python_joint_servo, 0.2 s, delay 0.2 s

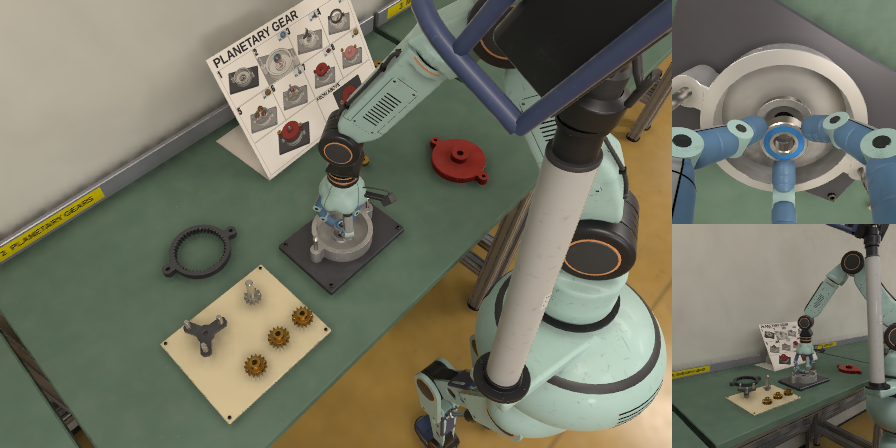R joints -35 22 120 -9 32 -57, 329 239 63, 1 0 -100, -17 98 -1, 29, tips 0 -22 146, 19 11 146, -20 11 146. Torso joints 280. Base. Camera -216 600 969, 49 -31 -81, -54 -84 -1
arm.servo_j([-0.610, 0.383, 2.093, -0.160, 0.557, -1.003])
arm.gripper.move(0.029)
arm.move_thumb(0.000, -0.022, 0.146)
arm.move_index(0.019, 0.011, 0.146)
arm.move_middle(-0.020, 0.011, 0.146)
torso.move(0.280)
base.move(0.000, 0.000, 0.000)

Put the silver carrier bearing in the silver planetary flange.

arm.servo_j([-0.609, 0.403, 2.096, -0.166, 0.533, -0.997])
arm.gripper.move(0.015)
arm.move_thumb(0.000, -0.010, 0.141)
arm.move_index(0.005, 0.003, 0.139)
arm.move_middle(-0.005, 0.003, 0.139)
